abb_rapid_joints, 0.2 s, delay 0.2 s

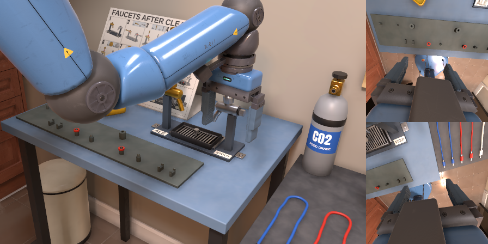R joints 9 23 85 0 -108 -9, 562 -288 1012, 0 0 -100, 0 -100 0, 94. L joints -10 10 103 0 -113 10, 480 148 1012, 0 0 -100, 0 -100 0, 94. Torso joints 831. Base. Camera -21 -620 1360, 70 54 -46, 63 -78 4
T_ROB_R: MoveAbsJ [8.6,22.6,85.2,0.0,-107.8,-8.6], vmax, fine, tool0;
T_ROB_R: g_MoveTo 94.0;
T_ROB_L: MoveAbsJ [-9.6,9.9,103.5,0.0,-113.4,9.6], vmax, fine, tool0;
T_ROB_L: g_MoveTo 94.0;
Set_torso [831.1];
Set_base [0.0,0.0,0.0];

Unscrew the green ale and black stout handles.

T_ROB_R: MoveAbsJ [9.5,23.2,83.6,0.4,-107.0,-9.4], vmax, fine, tool0;
T_ROB_L: MoveAbsJ [-10.7,10.6,102.5,-0.4,-113.4,10.5], vmax, fine, tool0;
Set_base [11.1,-30.8,1.2];
